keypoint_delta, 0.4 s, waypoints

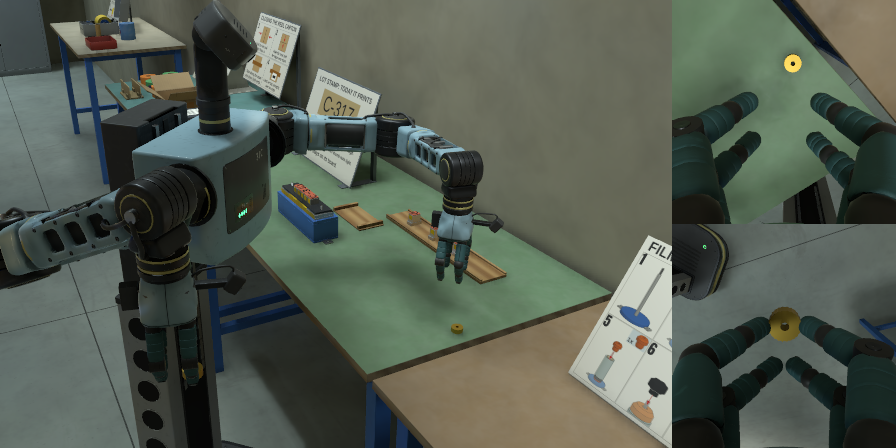R -196 520 693, 0 100 0, 20 0 -98, 20, tips 18 -17 131, 19 19 131, -19 9 129, -19 -9 129. L 240 684 1240, 0 100 0, -33 0 -94, 39, tips 19 28 131, 19 -27 131, -19 -28 131, -19 28 131. Base. Camera 826, 0 42 91, 100 0 0

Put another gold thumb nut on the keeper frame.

R499500500503499487497499514t500502500i500496499m500504501r500496501 L499499500499501496502501505t500500500i500499500m500500500r500500500 B502501485
